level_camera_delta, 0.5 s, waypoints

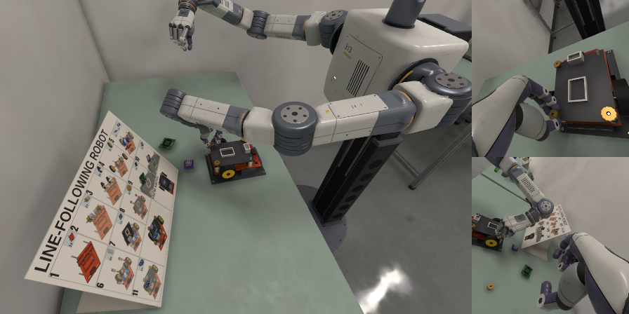R -162 370 856, -4 94 -34, -12 -34 -93, 27, tips 17 18 106, 16 76 107, 6 44 74, -10 40 66, -22 39 59. L -60 573 594, 0 100 0, -74 0 -67, 10, tips 16 -32 124, 24 -57 125, 6 -58 125, -10 -43 56, -22 -41 51. Base. Camera 657, 3 73 68, 100 -4 0

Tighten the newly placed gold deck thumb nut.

R500500499t500500500m500500500r500500500l501500500 L500500501499504500490t498484495i498509497m500506497r500500499l500500500
